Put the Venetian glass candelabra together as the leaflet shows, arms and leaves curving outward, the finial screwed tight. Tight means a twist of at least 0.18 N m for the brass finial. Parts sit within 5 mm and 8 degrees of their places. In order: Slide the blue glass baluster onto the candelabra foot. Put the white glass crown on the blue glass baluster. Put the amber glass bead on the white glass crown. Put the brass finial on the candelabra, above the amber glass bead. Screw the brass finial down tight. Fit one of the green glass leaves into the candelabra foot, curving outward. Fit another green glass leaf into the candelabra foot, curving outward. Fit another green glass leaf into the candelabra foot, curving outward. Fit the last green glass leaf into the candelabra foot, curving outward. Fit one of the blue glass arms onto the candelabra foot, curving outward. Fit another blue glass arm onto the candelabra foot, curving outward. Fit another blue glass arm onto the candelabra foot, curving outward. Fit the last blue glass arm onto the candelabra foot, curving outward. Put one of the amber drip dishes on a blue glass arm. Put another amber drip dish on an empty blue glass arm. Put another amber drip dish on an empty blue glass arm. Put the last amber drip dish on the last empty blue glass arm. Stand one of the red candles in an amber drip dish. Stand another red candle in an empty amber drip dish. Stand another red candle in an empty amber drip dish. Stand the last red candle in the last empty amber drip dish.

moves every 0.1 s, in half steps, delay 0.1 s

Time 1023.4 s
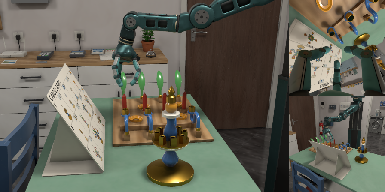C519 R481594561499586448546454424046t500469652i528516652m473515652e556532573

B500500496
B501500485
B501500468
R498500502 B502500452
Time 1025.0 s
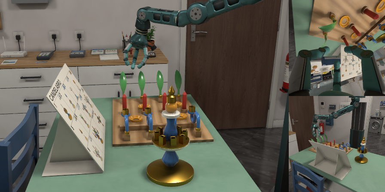C519 R488594633477586453510455411046t500469652i528516652m473515652e560533612

hold
hold
hold
R514498517497504503500
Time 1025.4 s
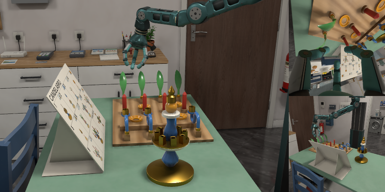C519 R487594632478586454510455411046t500469652i528516652m473515652e560533612

R531496536493508506500
R549500555490510510500
R553506562489510515500
R539526557489508515500
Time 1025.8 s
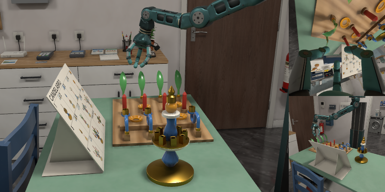C519 R492594638472583452508452413046t500469652i528516652m473515652e565539615

R517542541492506512500
R500542520497504507500
R496530509
R496514501
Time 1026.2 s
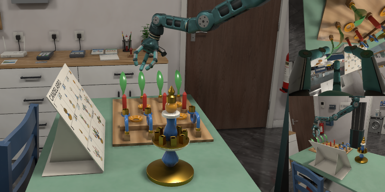C519 R497600647463577449509448415046t500469652i528516652m473515652e571542620

hold
hold
hold
hold
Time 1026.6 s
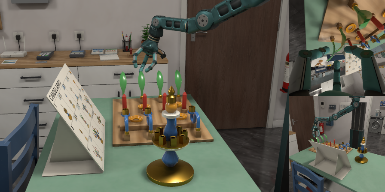C519 R497602647463578449508448415046t500469652i528516652m473515652e571541621

hold
R499514486
R502526473
R503532467
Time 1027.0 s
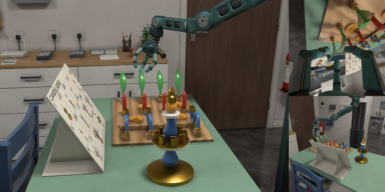C519 R497603647463578449508448415046t500469652i528516652m473515652e571542620

R503530469
R502530471
R504528472
R503522479
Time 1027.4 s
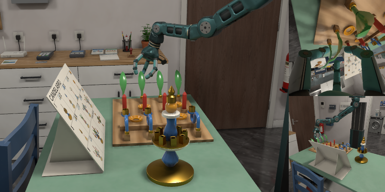C519 R497609640463578449508448415046t500469652i528516652m473515652e573548615

R502514483
R500506492
hold
hold
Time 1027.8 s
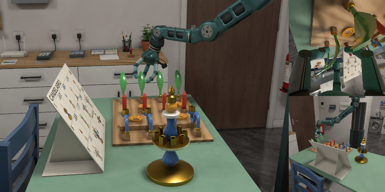C519 R498613637463578449508448415046t500469652i528516652m473515652e574551613

R500500500t500504500i496498500m503498500
hold
Ri496498500m503498500
Rt500503500i496498500m503498500
Rt500503500i496498500m503498500
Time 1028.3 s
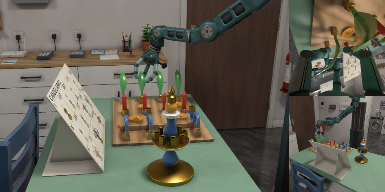C519 R498613637463578449508448415039t500472652i524514652m476514652e574551613

Rt500503501i496498500m503498501
Rt500503501i496498500m504498501
Rt500504500i496498500m504498500
Rt500505500i496498500m505497500
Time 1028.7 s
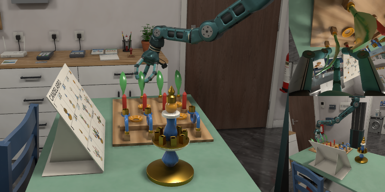C519 R498613637463578449508448415031t500476653i520512652m479512653e574551613

Rt500505500i496497500m505497500
Rt500505500i496497500m505497500
Rt500505500i496497500m505497500
Rt500505500i495497500m505497500
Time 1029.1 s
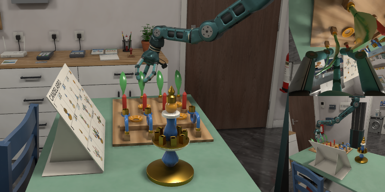C519 R498613637463578449508448415020t500481653i516509653m485509653e574551613

Rt500505500i495497500m505497500
Rt500505500i495497500m505497500
Rt500501499i498499499m503498498
Rt500510495i487493492m514492491
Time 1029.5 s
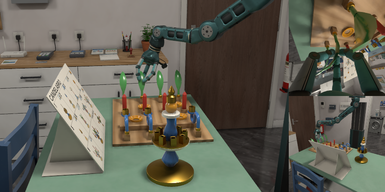C519 R498613637463578449508448415011t500486653i512507653m488507654e574551613

Rt500519488i476486482m525486481
Rt500526483i471483476m529483475
Ri475485479m526485479
R500490500i476486480m524486480
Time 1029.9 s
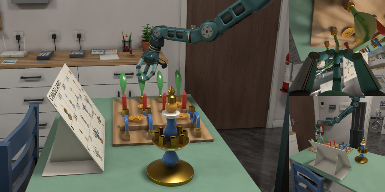C519 R498613637463578449508448415003t500486652i507504650m493504650e574551613

R500474500t500525484i477486481m523486481
R500460500i477486481m523486481
R500456498t500526484i477485481m523485481
R495454489500496502500i478485481m523485481
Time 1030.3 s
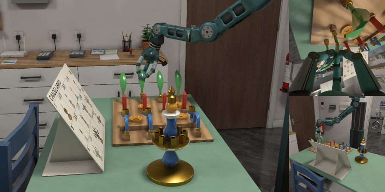C519 R498608637463578449508448415003t500486652i507504650m494504650e574552612

R487450470500490502500i478485481m522485481
R478446446502484500500i478485481m522485482
R471444425503480497500i478484482m522484482
R471448408503480497500i478484482m522484482
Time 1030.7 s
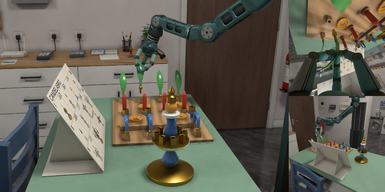C519 R495598631465578448514449415003t500486652i507504650m494504650e573552610

R473454397501480496500i479484482m521484482
R478460394501480496500i479484482m521484482
R482462393501480496500i479483482m521484482
R486468390501480494500t500526483i479483481m521483482
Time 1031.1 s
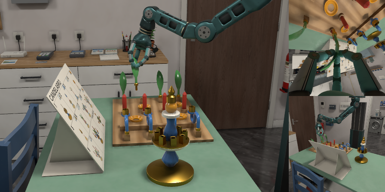C519 R490589611475580445524451416003t500486652i507504650m494504650e567551602

R490472390501480494500i479483482m521483482
R494474389501482496500i479483482m520483482
R497476388501484496500t500527483i480483482m520483482
R503478387503484495500i480483482m520483483
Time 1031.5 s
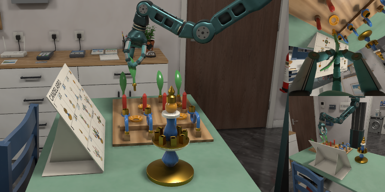C519 R488583588486581444533451420003t500486652i507504650m494504650e562550591

R508480388503484495500i480482482m520483483
R510480389501484496500i480482482m520483483
R514482388501484496500i480482482m519483483
R518484387501484496500i481482482m519483483
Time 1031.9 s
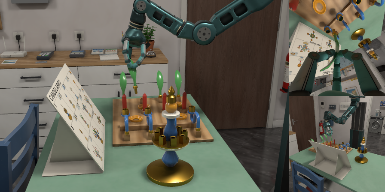C519 R489579565494583444541451423003t500486652i507504650m494504650e560549579

R522486388502484498500i481482482m519482483
R526488390502484498500i481482483m519482484
R531490391502486498500i481482483m518482484
R533490392500486498500t500527482i481482483m518482484
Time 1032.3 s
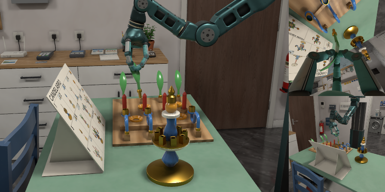C519 R494576542502584445548451427003t500486652i507504650m494504650e560548567

R535492392500486500500i482482483m518482484
R540494393500486500500i482482483m518482484
R542496394500486502500i482482483m518482484
R542498396497486505500t500528482i482482483m518482484
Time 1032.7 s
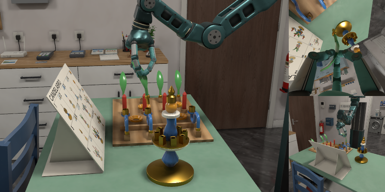C519 R501574520508584447555451432003t500486652i507504650m494504650e562548555

R542502394495486505500i482481483m517482484
R537506399494488508500i482481484m517482485
R529510409490488510500i483481484m517482485
R517510431488492511500i483481484m517482485
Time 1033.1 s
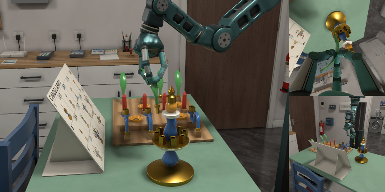C519 R509575498510583446563452439003t500486652i507504650m494504650e567549544

R504508456490496508500i483481484m516482485
R498504480491498506500i483481484m516482485
R497502495t500528481i483481484m516482485
Ri484481484m516482485
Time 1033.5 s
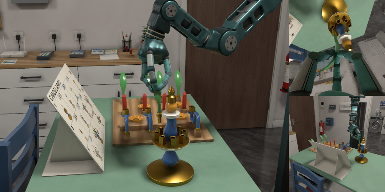C519 R511576487507580440568453445003t500486652i507504650m494504650e570551541

Ri484481484m516481485
R500500500500502502500i484481484m515481485
Ri484481485m515481486
Ri484481485m515481486
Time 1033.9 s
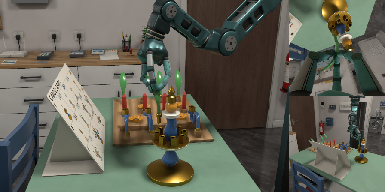C519 R511576487506580440569453445003t500486652i507504650m494504650e571552541

Ri485481485m515481486
Ri485480485m514481486
Ri485480485m514481486
Ri485480485m514481486
R504500499504498499500t500529481i485480486m514481487
R505502497i486480486m514481487
R505508497504500501500i486480486m513481487
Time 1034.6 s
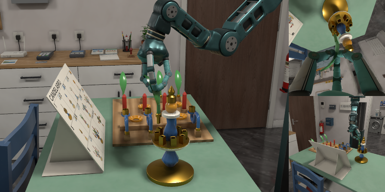C519 R511577487506580441569453444003t500486652i507504650m493504651e571552541

R503512497i486480486m513481487
R502514500502500500500i486480486m513481487
R500514500t500529480i486480486m513481487
R500514502i486480486m513481487
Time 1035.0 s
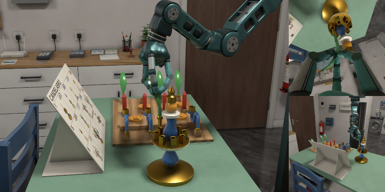C519 R512579487506581442569455443003t500486652i507504650m493504651e572552540

R500514500i487480486m512480487
R500518500i487480486m512480487
R500522500i487479486m512481487
R500522502i487479486m512481488
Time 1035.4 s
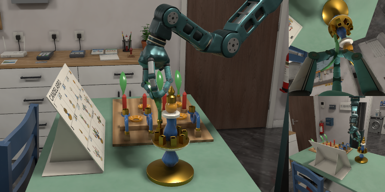C519 R512582487507582442569455443003t500486652i507504650m493504651e572553541

R500518502i487479486m512481488
R500512500i487480486m512481488
Ri487480486m512481488
Ri487480486m512481488
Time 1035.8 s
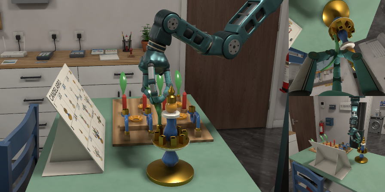C519 R512586487507581442569455443003t500486652i507504650m493504651e573555541

Ri487480486m512481488
Rt500523486i487488490m512489491
R500500500500498500500t500508496i497494497m503495497
Rt500499500i501500500m499500500
Rt500499500i501501500
Rt500499500i502501500m499501500
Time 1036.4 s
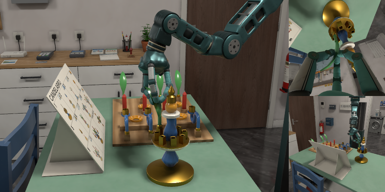C519 R512586487507581442569455444005t500484652i508504651m493504651e573555541

Rt500499499i502501500m498501500
Rt500495499i507504500m493504500
Rt500488500i515508501m484509501
R498496502t500484500i517510501m482511501
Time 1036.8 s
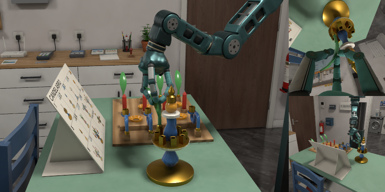C519 R512586487507582443569455444014t500480652i512507651m489507651e573555541

R488482511500502500500t500490501i513507502m486508502
R476466520t500496500m493504501
R467456526
R466452530
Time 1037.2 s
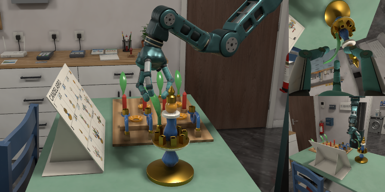C519 R509582489506582442569455443046t500468652i526515652m473515652e571553542

R468456542503498495500
R476464557508498488500
R485478577514498480500
R490496594519496477500
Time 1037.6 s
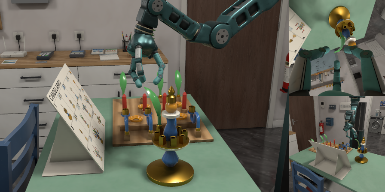C519 R503573499511583445567453442046t500468652i527515653m473516652e564546544

R495510604523494476500
R499516605523494476500
R503518604522494479500
R505518603520494479500
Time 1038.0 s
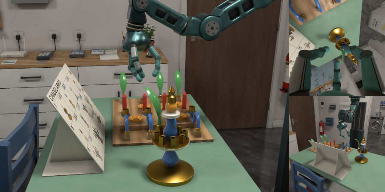C519 R503575521528587459561451437046t500468652i527515653m473516652e558540551

R507520603518494480500
R507520603516494480500
R509522603515494482500
R509522603515496482500
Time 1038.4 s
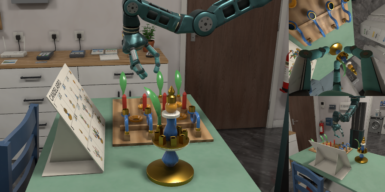C519 R505579542542586471557450434046t500468652i527515653m473516652e554537558

R509526603513494483500
R509526603511494485500
R508528601510494488500
R507528595508494490500
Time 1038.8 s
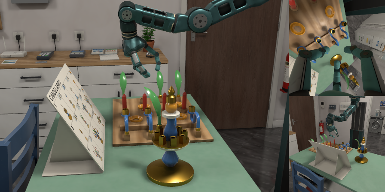C519 R507585564552583479553449432046t500468652i527515653m473516652e552535567

R505526579
R503520559503496497500
R503512532
hold
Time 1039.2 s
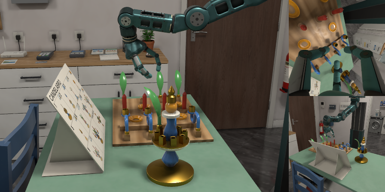C519 R508589579557581483553449432046t500468652i527515653m473516652e551534575

R500502500
hold
hold
B500500499
B500500491
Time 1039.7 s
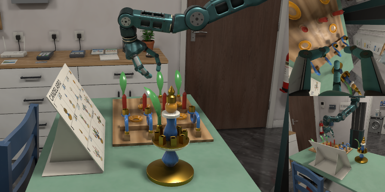C519 R508590579557581484553449432046t500468652i527515653m473516652e551534575

B500500477
R500500502 B500500461
R501500504 B500500446
B500500435
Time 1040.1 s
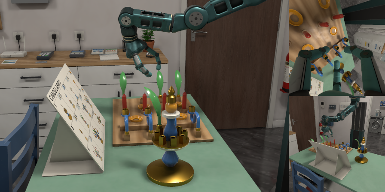C519 R509590587556581481549449429046t500468652i527515653m473516652e551534581

R501500504500502500500 B500500428
B500500426
B500500427
B500500433
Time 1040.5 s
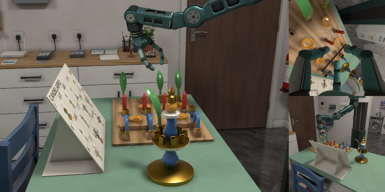C519 R514590615551581470534449421046t500468652i527515653m473516652e554534600

B500500443
B500500455
B500500471
B500500487
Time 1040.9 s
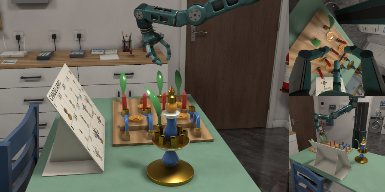C519 R522590637545581462520449416046t500468652i527515653m473516652e559534616

R497500495500498500500
hold
hold
hold
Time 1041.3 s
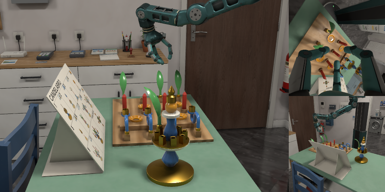C519 R523590639544581461519449416046t500468652i527515653m473516652e560534617

hold
R518508515500502498500
R535518529501504496500
R555528543501506494500
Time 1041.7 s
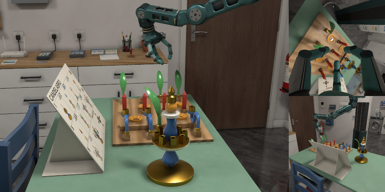C519 R524590640544581461518449416046t500468652i527515653m473516652e561535618

R564534549500508492500
R561540546498508492500
R549540536499506494500
R530532522
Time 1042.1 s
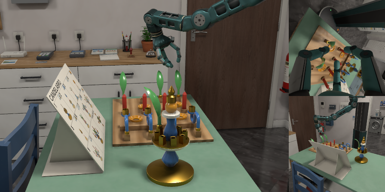C519 R536597649546578458511448415046t500468652i527515653m473516652e567541622

R514524509502502498500
R504512501
R500504500
hold
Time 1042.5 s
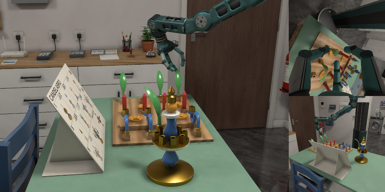C519 R540602652547577457509448415046t500468652i527515653m473516652e569542624

hold
hold
hold
hold
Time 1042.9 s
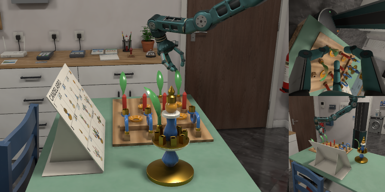C519 R540602652547578458509448415046t500468652i527515653m473516652e569542624

R501514485
R502526473500498500500
R503532467
R503530469
